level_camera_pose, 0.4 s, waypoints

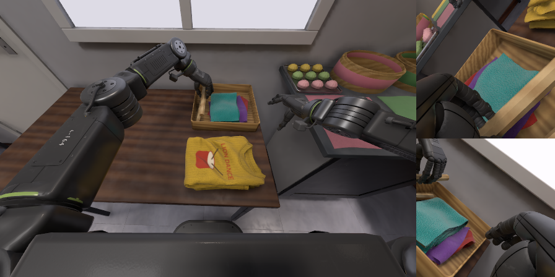R 231 340 347, -20 93 31, -17 -34 92, 81, tips 12 -10 103, 18 88 105, 3 89 106, -11 90 102, -24 88 86. L -17 389 519, 5 99 10, -99 3 17, 15, tips 13 -23 105, 18 -52 106, 3 -51 105, -11 -49 102, -23 -46 92. Base. Head 0 54. Camera 1246, 0 81 59, 100 0 0
R558585337480593531483466592081t500500500i500500500m500500500r500500500l500500500 L496597380505599510401503517015t500500500i500500500m500500500r500500500l500500500 B500500500 E500500

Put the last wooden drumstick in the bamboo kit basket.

Rt500500501i500501499r500499500 L496600380505599510401503517001t500484495i499509497m500502499r500504499l500499500 E501500
